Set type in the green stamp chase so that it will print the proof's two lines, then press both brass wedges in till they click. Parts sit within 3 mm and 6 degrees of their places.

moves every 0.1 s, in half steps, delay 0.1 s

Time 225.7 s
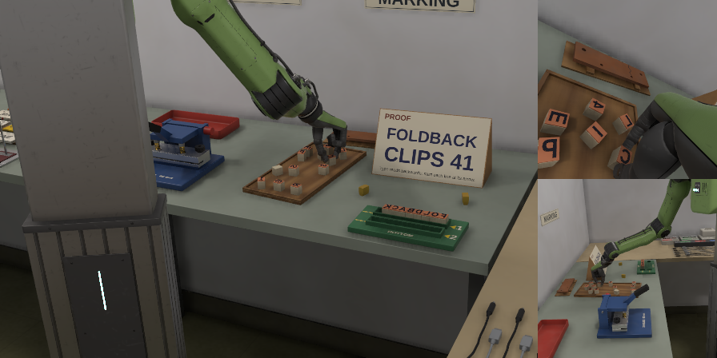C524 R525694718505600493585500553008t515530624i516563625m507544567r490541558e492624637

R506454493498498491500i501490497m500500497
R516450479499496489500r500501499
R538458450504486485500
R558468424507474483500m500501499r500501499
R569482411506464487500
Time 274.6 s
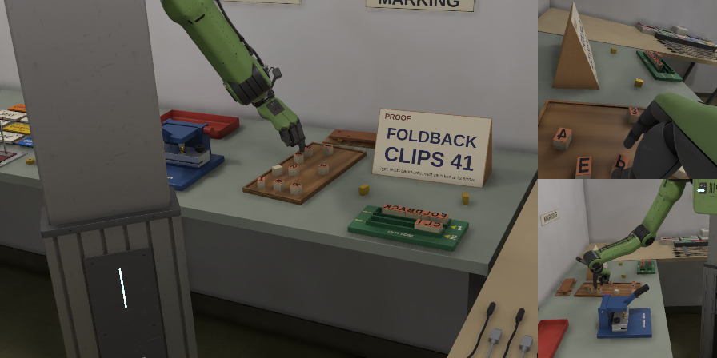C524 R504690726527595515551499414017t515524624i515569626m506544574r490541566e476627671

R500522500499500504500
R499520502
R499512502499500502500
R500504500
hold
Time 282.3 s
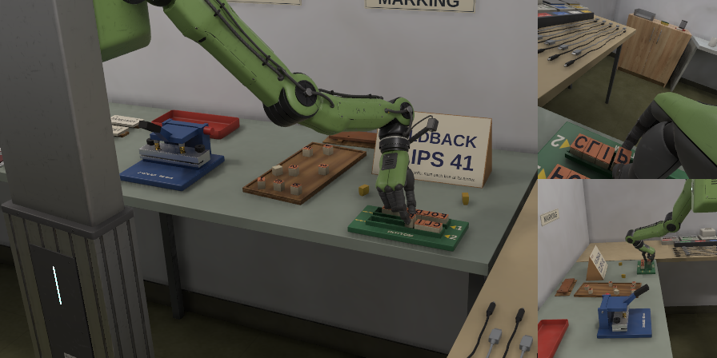C524 R559691619526595486451500413009t516530624i516562625m507545563r490543556e499621614

R502510501502500501500
R502508499
R505504497
hold
hold
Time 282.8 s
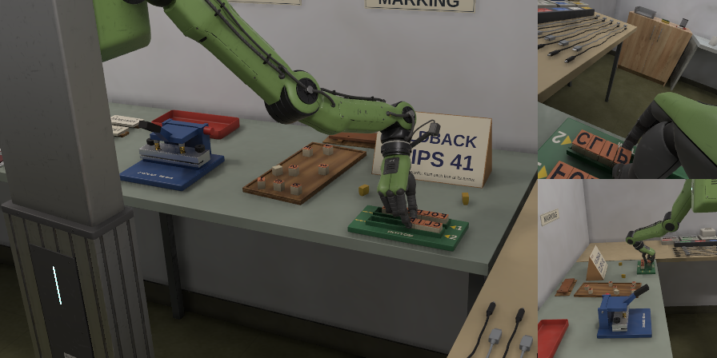C524 R560694618526596487451501413009t516530624i516562625m507545563r490543556e500621615

R500500500
hold
Rt502509498i501491498
Rt500503499i500497499
Rt500499500i500501500
Rt500498500i500502500
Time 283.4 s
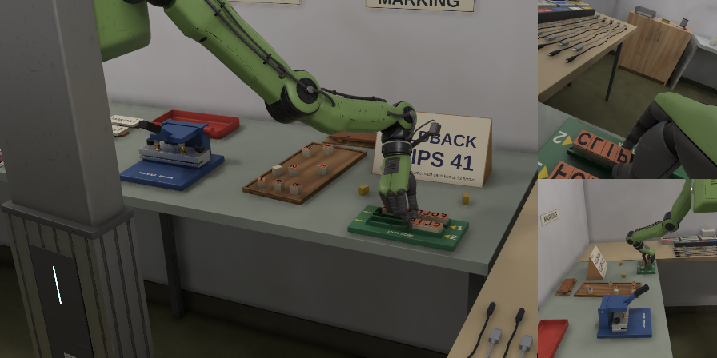C524 R560694618526596487451501413011t516528624i516563626m507545563r490543556e500620616

Rt500497500i500503500
hold
Ri500503500m500500502r500499502
Rm500499505r500499505
R500496500t500498500i500503500m500498507r500499505
R500484500499500498500t499498500m499499507r500499506
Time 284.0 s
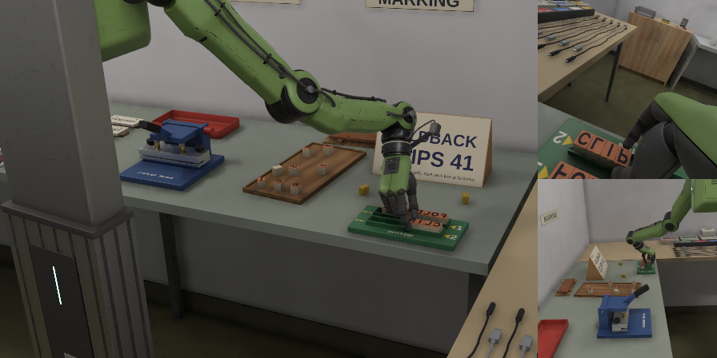C524 R560694618526596487451501413015t516526624i516567626m507544567r490542559e500621615

R498470499497498497500m499500505r500499505
R492462498496490499500m500500502r500499504
R483462495496480501500m500500502
R467474493498466506500m500500502
R453486489499454510500
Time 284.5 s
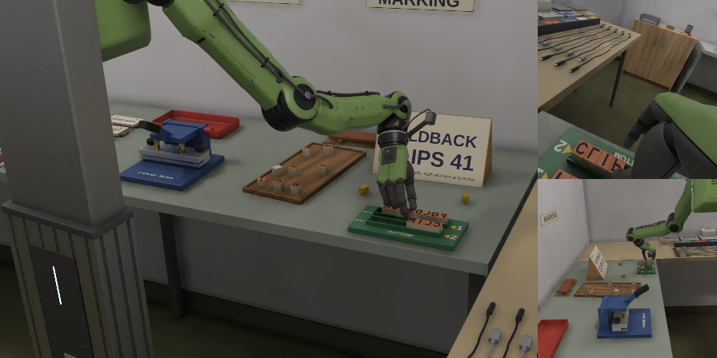C524 R558686618528595487460499408017t515524624i516569626m506543573r490540565e496624605

R446494485498450514500
R446496485499454512500
R453498489499462510500
R465502493500472506500
R482504497501486504500
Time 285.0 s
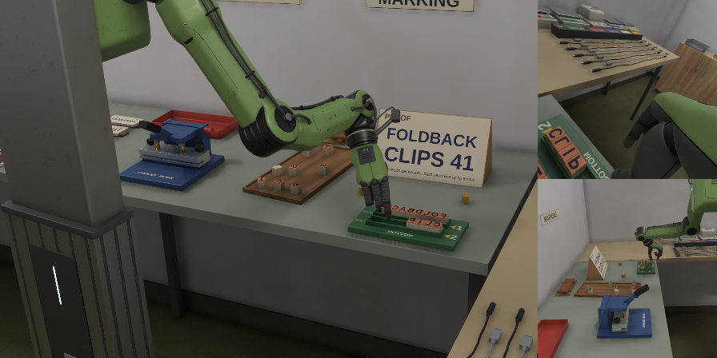C524 R545684615522597495496496400017t515524624i516569626m506543574r490540566e487627590

hold
hold
R499500502500500500500
hold
hold
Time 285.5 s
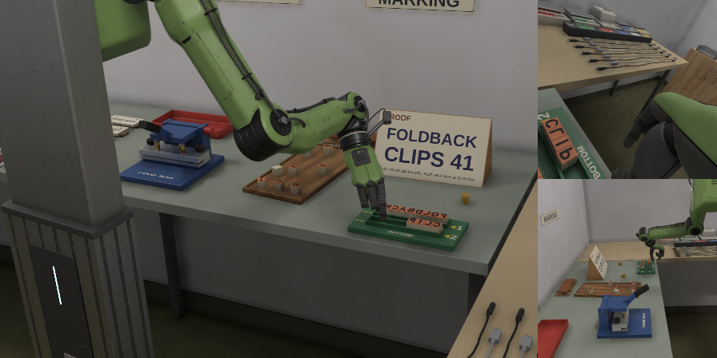C524 R543685615520598497503496400017t515524624i516569626m506543574r490540566e485627587

B500500505
B500500516
B500500530
B500500542
R499498504 B500500551
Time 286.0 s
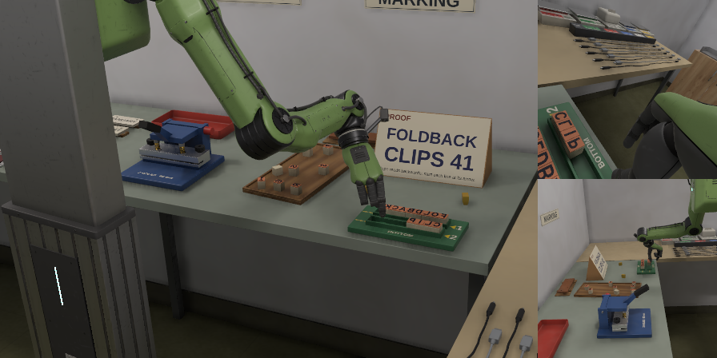C524 R543685623520598498508497400017t515524624i516569626m506543574r490540566e487627593

B500500561
B500500568
B500500574
R499500502500498500500 B500500578
B500500582
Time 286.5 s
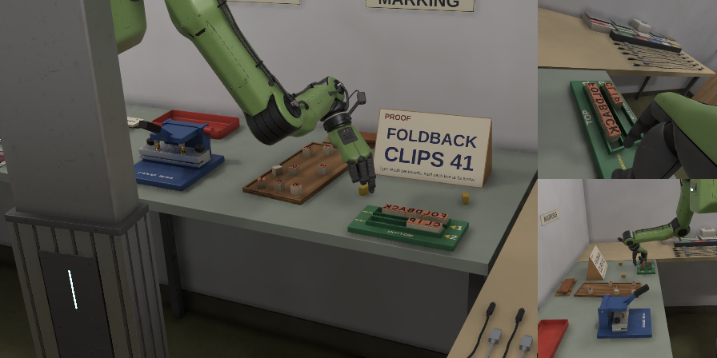C524 R538685656520598503531497405017t515524624i516569626m506543574r490540566e491627615

B500500583
B500500582
B500500578
B500500573
B500500566
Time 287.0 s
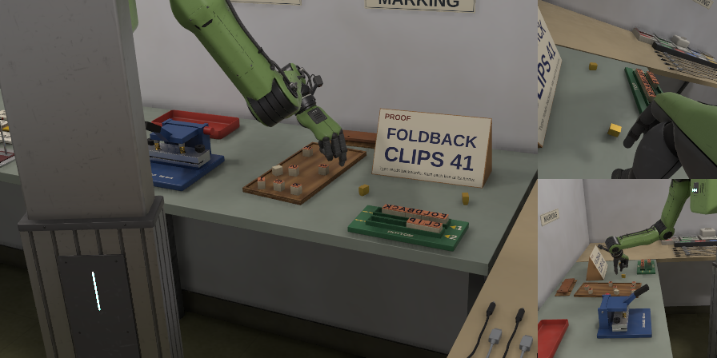C524 R522685694518598509558497419017t515524624i516569626m506543574r490540566e488627641

B500500559
B500500550
R501500498 B500500538
B500500526
B500500514
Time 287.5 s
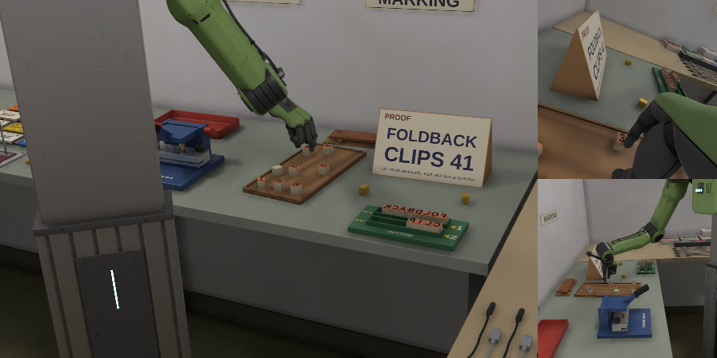C524 R506685715516598512572497430017t515524624i516569626m506543574r490540566e484627655

R502500499500502500500
hold
R500500500
hold
hold
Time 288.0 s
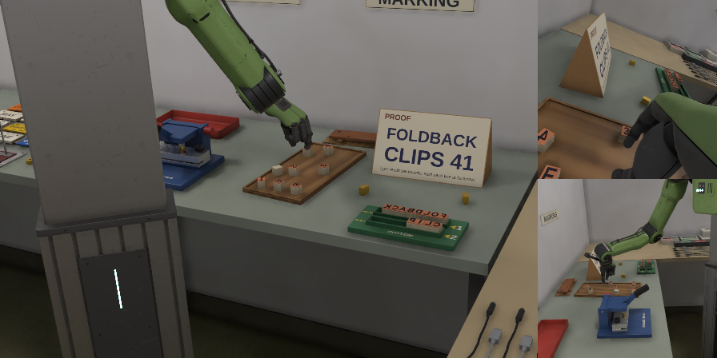C524 R505685716517598512572496431017t515524624i516569626m506543574r490540566e483627656

R494502490499490502500
R487504478497480503500
R482508466494470507500
R477512463494466509500
R478514467495468509500
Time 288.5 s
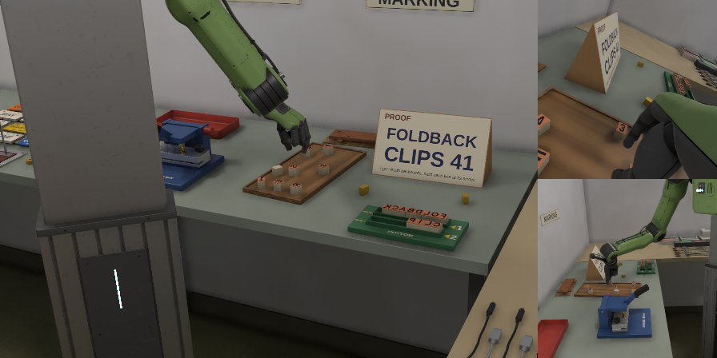C524 R501686710510599511584498446017t515524624i516569626m506543574r490540566e485627647

R481512476496476507500
R489508487497486503500
hold
hold
R499500502500500500500
R500502500
